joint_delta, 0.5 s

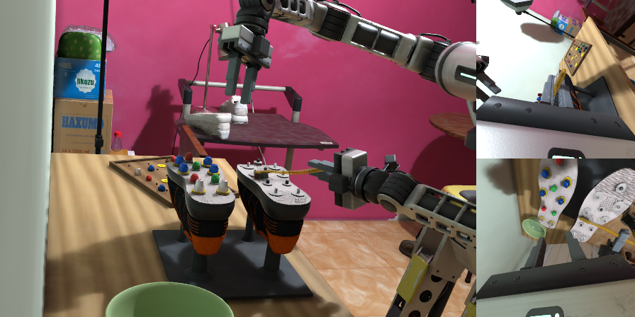R joints 104 16 -94 55 -66 72 -86, 605 -32 1135, 18 43 -88, -79 -47 -39, 40. L joints 27 40 -56 114 -93 12 -123, 423 -21 992, 42 -90 -8, -20 0 -98, 8. Torso joints 460. Base. Camera 920 1096 1350, -27 -92 -28, -96 24 12

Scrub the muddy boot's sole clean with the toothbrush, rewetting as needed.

R501501500501500500501500 L506500496496510501501492 B500500500
